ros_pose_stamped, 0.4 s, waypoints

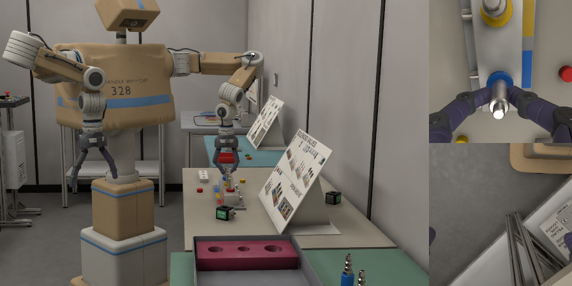R 298 -304 1017, 1 0 -100, 0 100 0, 126, tips 0 -74 146, 0 74 147. L 273 300 938, 1 1 -100, -65 -76 -2, 10, tips 0 13 145, 0 -14 146. Base. Camera 1664 -1132 1426, -70 69 -19, 70 71 1
right_pose: {position: {x: 0.2980, y: -0.3037, z: 1.0171}, orientation: {x: 0.000, y: 1.000, z: -0.001, w: 0.003}}
right_gripper: {position: 0.1261}
right_thumb: {thumb_x: 0.0000, thumb_y: -0.0744, thumb_z: 0.1461}
right_index: {index_x: 0.0000, index_y: 0.0737, index_z: 0.1467}
left_pose: {position: {x: 0.2734, y: 0.3003, z: 0.9375}, orientation: {x: -0.938, y: 0.345, z: -0.002, w: 0.008}}
left_gripper: {position: 0.0101}
left_thumb: {thumb_x: 0.0000, thumb_y: 0.0127, thumb_z: 0.1450}
left_index: {index_x: 0.0000, index_y: -0.0140, index_z: 0.1456}
base: {forward: 0.0000, left: 0.0000, turn_left: 0.000}

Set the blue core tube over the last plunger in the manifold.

right_pose: {position: {x: 0.2981, y: -0.3036, z: 1.0171}, orientation: {x: 0.000, y: 1.000, z: -0.001, w: 0.003}}
left_pose: {position: {x: 0.2736, y: 0.3011, z: 0.9364}, orientation: {x: -0.869, y: 0.496, z: -0.002, w: 0.008}}
left_gripper: {position: 0.0002}
left_thumb: {thumb_x: 0.0000, thumb_y: -0.0169, thumb_z: 0.1272}
left_index: {index_x: 0.0000, index_y: 0.0297, index_z: 0.1157}
